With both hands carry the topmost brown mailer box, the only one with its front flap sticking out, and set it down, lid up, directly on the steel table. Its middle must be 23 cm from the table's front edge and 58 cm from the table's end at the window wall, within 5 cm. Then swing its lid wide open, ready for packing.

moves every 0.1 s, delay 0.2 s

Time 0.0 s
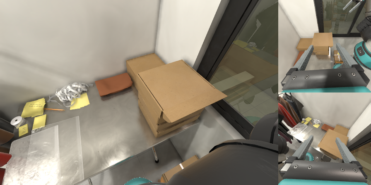C551 R567518301436556553565502576080e606543236 L445508298578547541548495412080e385537239

hold
R500502500 L500502500
R500507500e500507500 L500508500e500507500
R500515500e500515501 L500515500e500515501
R500521500e500521500 L500521500e500521500
R500525500e499524498 L500525500e500524498
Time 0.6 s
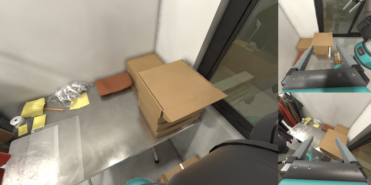C551 R567518301436556553565502576080e605543236 L445509298578547541548495412080e385536239

R500525500e499524498 L500525500e500523498
R500522500e500522499 L500522500e500521499
R500521500e500521500 L500521500e500521500
R500520500e500520500 L500520500e500521501
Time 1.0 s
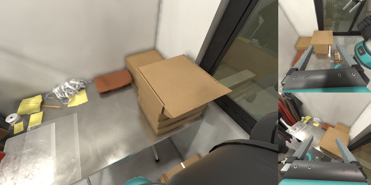C551 R567520301436556553565502576080e605544235 L445510298578547541548495412080e385537238

R500521500e500520500 L500520500e500520500
R500520500e500520500 L500520500e500520500
R500519500e500520501 L500520500e500520501
R500519500e500519501 L500519500e500519501
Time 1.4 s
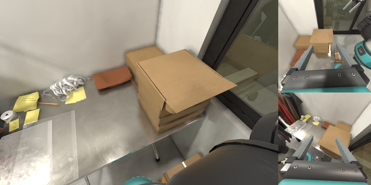C551 R567520301436556553565502576080e605543235 L445510298578547541548495412080e385537238

R500518500e501518501 L500517500e500518501
R500513500e502514503 L500513500e500514503
Le500506502
R500501500
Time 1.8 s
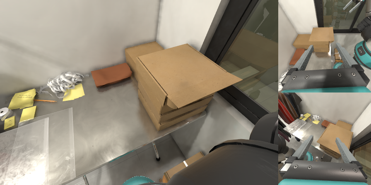C551 R567519301436556553565502576080e605543235 L445509298578547541548495412080e385537238

hold
hold
hold
R502505508499502498495 L503506504497497499496
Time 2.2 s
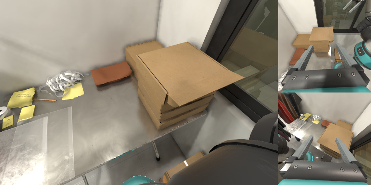C551 R567518301436556553565502576080e606543236 L445508298578547541548495412080e385537239

R503511517499504496486 L507513508494494498488
R504516526498505493500 L510520513492491497500
R506520532497506492491 L513525516489488496491
R507522535498508491500 L514528518488486495500
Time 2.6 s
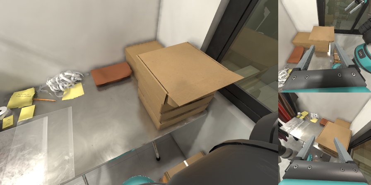C551 R568521306441559555568500573066e606543236 L447512300577548542553489416068e385538239

R507522535498508491491 L514529518488486495492
R507522534497508491500 L514529517488486496500
R507522535497508491491 L515529518488487496492
R507522535498507491500e503491516 L516529518488487495500
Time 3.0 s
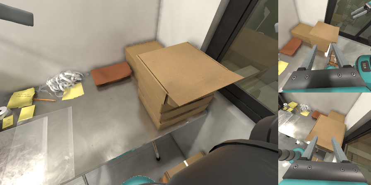C551 R571530321455569557575494566049e607539240 L454524308571551548567471432053e386541238

R507522534498507492492e502491519 L516530518488486495492
R508522534498507492500e502490519 L516530518488486495500
R508523533498507492492e501489520 L516531518488486495493
R508523533498507492500e500492523 L516532518488486496500
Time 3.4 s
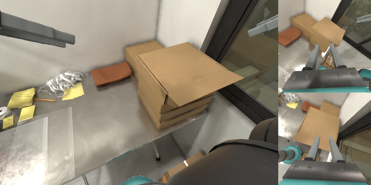C551 R574541336471576558580486558032e609534247 L461538315564556552577455454038e387544241

R508522533498507492493e500491523 L517532519488487496492
R509522533498507492500e499491525 L518533519488487495500
R509523532498506493494e497493526 L519534519488486495492
R509524532499506493500e496496526 L520536520488486496500
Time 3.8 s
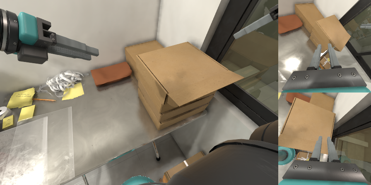C551 R578551350487581557584478550017e609529257 L469551324558562553580444479023e392547249

R510524532499506493496 L521538521488486496494
R510523531498505494500 L523540522488486495500
R509524531498505495500 L524541522489487495500
R510525530499505495500 L525541522490489496500
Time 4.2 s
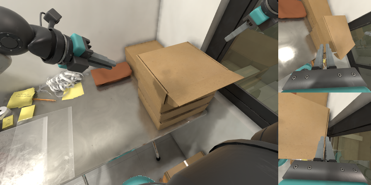C551 R582561364501583555585470544005e607527268 L478567332551568552578437506008e400553258

R511525528500504495495 L526540521491490497492
R510522523500502497500 L523535518494493498500
R509519518500502498500 L519529514497496499500
R507514512 L514520509498498499500
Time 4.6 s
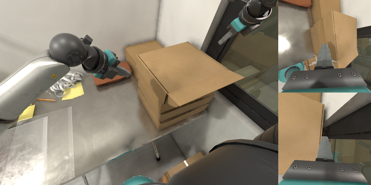C551 R587572377510584553585465539000e604527280 L489585341547573549571436528000e413561266

R504509509 L510513506
R503504504500500500500 L505507503500499500500
hold
hold
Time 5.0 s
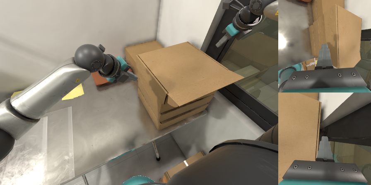C551 R590577382512584553585464538000e601528285 L495593345546574549570436532000e420565269

hold
R501506504 L500501501
R502513508 L501503501
R502519512 L502505501
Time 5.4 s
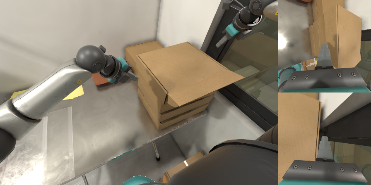C551 R590578382512584553585464538000e601528285 L495593345546574549570436532000e421565269

R504522514 L503506501
R504524515 L504506501
R503524514 L504505502
R499523512500500501500 L505504502
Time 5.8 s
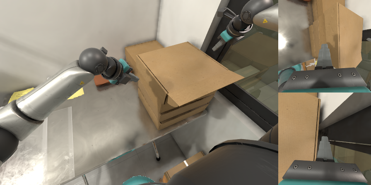C551 R592586387512584552585464538000e599529289 L496596346546574549570436532000e421566269

R494521508499500503500 L505503502
R485514499497500506500 L505503503
R477507490496500509500 L506502503
R473501487495500511500 L507500502
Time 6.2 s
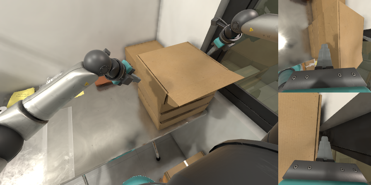C551 R590596391509585551586467539000e596532294 L498597347546574549570436532000e423567270

R473501486494500512500 L506500502
R479500490495500511500 L504499503
R485498492496500509500 L504497502
R487496495 L506494502
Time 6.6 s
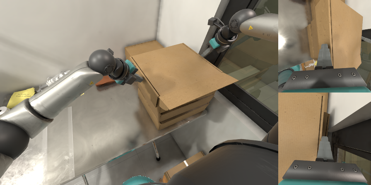C551 R580597387496589545590484540000e596532294 L500598348545574549570436532000e426567271

R489494497 L507491501
R490491497 L507487501
R489489497 L506485500
R487488496 L504485499
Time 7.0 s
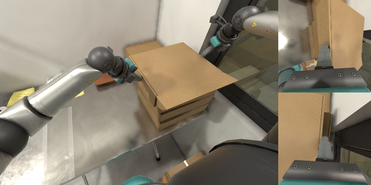C551 R578595385492590543591490539000e596531293 L499596348544576549571438533000e426566272

R485488496 L501485498
R484491495499498502500 L500487498
R484493495 L500490498
R487496496 L503493499
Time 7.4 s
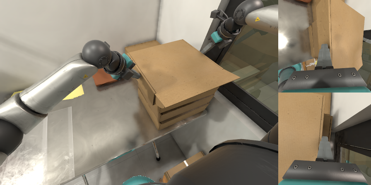C551 R576590384492590543591490539000e597530292 L497591347544576549571438533000e424564272

hold
hold
hold
R485500495 L502496498
R476500492 L495496495
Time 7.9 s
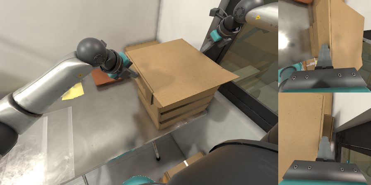C551 R574589383491590543591490540000e597530292 L496590346544576549571438533000e422563272

R467499488 L487496492
R459499485 L481496490
R451499481 L473495486501501499500
R444499478 L466495482501501500500
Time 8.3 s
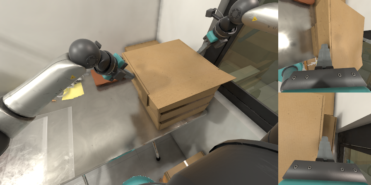C551 R568589381491590543591490539000e597530292 L490590344543576549571438533000e417563269

R441499476499497502500 L463495481501502500500
R440500476e490500515 L462496481500502500500
R441500476e487499519 L463495481500501500500
R441499476499497502500 L463496481500501500500
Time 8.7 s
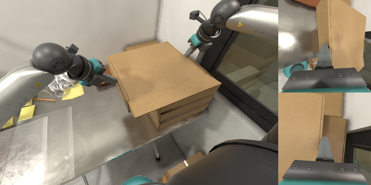C551 R550588374492590544591489539000e596530294 L472590337541578548573440534000e405562258

R440499476 L463496481500501501500
R441500476 L463496482500501501500
R441500476498497503500 L464497482500501501500
R441500476 L463497482500501501500
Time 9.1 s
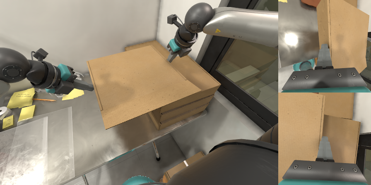C551 R529588366492590544591489540000e590531302 L451589328537581546575445536000e394558244

R442502476e466501526 L464498482500501500500
R442505476e463503525 L465503482500501500500
R446514478e461510522 L468513484501502500500
R453526480e464515517 L474524488501502499500
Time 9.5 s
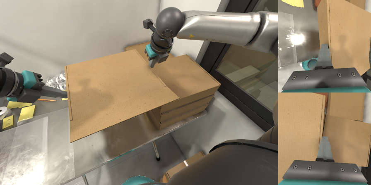C551 R508589358491590543591489541000e578533312 L431589319532584545578450538000e387553230

R465538485499498502500 L487536493501501499500
R477546490 L499545498501501499500
R486550493 L507549502
R489551495 L510550504
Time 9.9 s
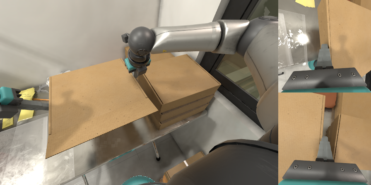C551 R492600352492590543590489541000e565538319 L416600312529585543579453539000e385552220

R489551495 L511550504
R489550495e489522497 L511550504
R490551495e487523496 L511551504
R489549495e486524495 L511549504
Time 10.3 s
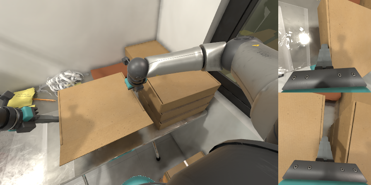C551 R491622351492590543590488541000e561549318 L414622312528586543580454539000e388560219

R489544495e486522495 L511543504
R489537495e487519495 L511537505
R489529495e489516495 L511528505
R489522495e491512496 L512521505
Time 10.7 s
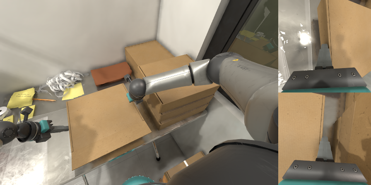C551 R491643351492590543590488542000e556558316 L414644311528586543580454539000e393569222

R489515495499499503500 L511514505
R489510495 L511509505
R489506495 L511505505
R489503495 L512502505
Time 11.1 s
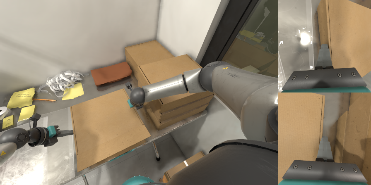C551 R491654351492590543590489542000e553564314 L414654311528586543580454539000e397573224

R489502495
hold
hold
hold
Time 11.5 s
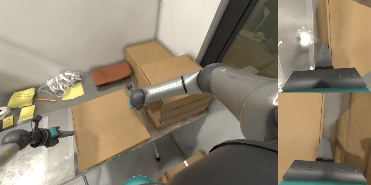C551 R491655352491590543590489542000e552564314 L414656312528586543580454539000e398574225

Re501512492
Re504519487
R490501496e504519486
Re502519486
R489501496500498503500e501519485
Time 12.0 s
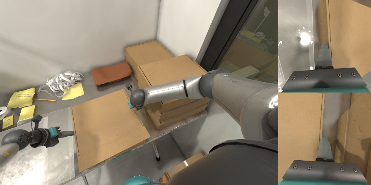C551 R491656351491590543590489542000e554568312 L414656312528586543580454539000e398574225

R489501496e500518485
Re498518484
R490501497500499502500e497519483
R491500497e497516486 L510499505
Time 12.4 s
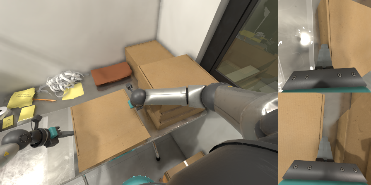C551 R491656351490590543590490542000e556575306 L414656312528586543580454539000e398574225

R497500500e502506494 L504498502
R502498502e506498500 L498497499501501497500
R504492502500499502500 L495495497
R504484501 L492493496
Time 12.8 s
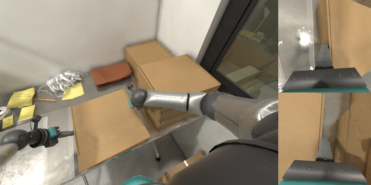C551 R491656351489590542590491543000e557580301 L414656311529585544580453538000e398574225

R504476497500498502500 L493488496
R502470491500496503500 L496483498
R501463481501494504500 L499481500
R499461470501493506500 L502483501
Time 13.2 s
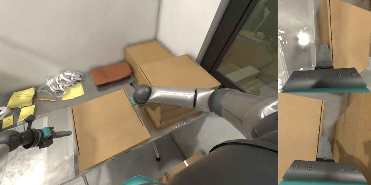C551 R493648350486590542589493545000e562577301 L411652310531584544579452538000e396572223

R500470459501491507500 L507488503
R501481455502491507500 L510493505
R501491468502494505500 L508498504
R500497484500497503500
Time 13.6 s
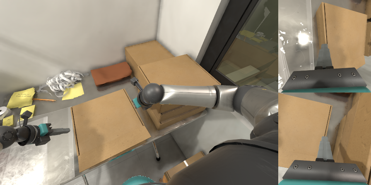C551 R493633336473587541583500555000e573571299 L413645311531584544579452538000e394569221

R499500491500498502500 L500502500
R500500492 L500502500
R501500491500498501500 L501502500
R501500491500498502500 L500502500
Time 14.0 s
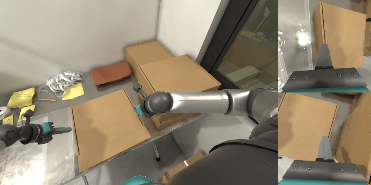C551 R493632328467585541581503559000e579569295 L414646311531584544579452538000e394570222

R500500491501498502500e505504490 L500502500
R500500491e504509486 L501502500
R497499491501498501500e502514482 L501502500
R486495490501495503500e495532465 L500502500
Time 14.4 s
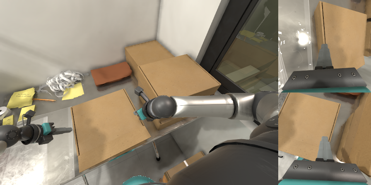C551 R493632324463584540579505561000e581570293 L414646312531584544579452538000e394570222

R488494490501495504500e488546442 L500502500
R507501493501500501500e484546422 L500502500
R517504492502500500500e473539409
R515504487503499501500e476523421 L500501500
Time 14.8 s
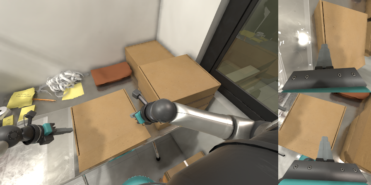C551 R489630320458582539575508565000e579582277 L415647312531584544579452538000e395571222

R510503484503498502500e494504451 L500502500
R506502484503496503500e510492475 L500502500
R504501484502496504500 L500502501
R505501480503495504500 L500502500
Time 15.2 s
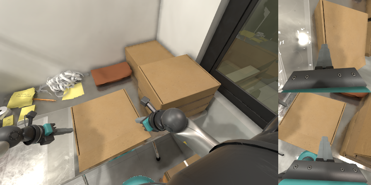C551 R495632314455580540574508567000e572592247 L415648312531584544579452538000e395571223

R509502473505492507500 L500503500
R515505466506488511500e536462472 L500503500
R518507468508487512500e536458481 L501503500
R517509475509488512500e537459508 L500503500
